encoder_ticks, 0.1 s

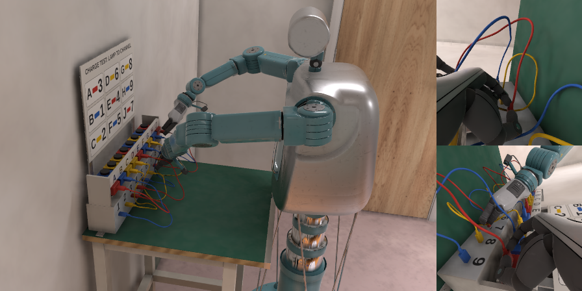R joints 95 49 -108 89 118 -23 -83, 594 -185 146, 57 5 -82, -1 100 5, 4, tips 18 33 107, 20 58 108, 6 46 62. L joints 90 4 -125 68 20 -6 29, 585 -79 53, 63 -10 -77, 11 99 -4, 4, tips 17 -33 107, 18 -59 109, 6 -45 62. Torso joints 319. Base. Camera 151 1312 847, 13 -89 -43, -98 -17 5
3128,2602,817,3064,3395,1790,1108,4,18,33,107,20,58,108,6,46,62,3068,2092,629,2821,2275,1981,2380,4,17,-33,107,18,-59,109,6,-45,62,319,0,0,2048

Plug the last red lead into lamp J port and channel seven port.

3119,2595,829,3045,3404,1783,1094,0,20,50,98,22,43,98,6,45,61,3068,2085,623,2806,2279,1991,2382,0,19,-42,103,20,-51,104,6,-45,62,319,0,0,2048
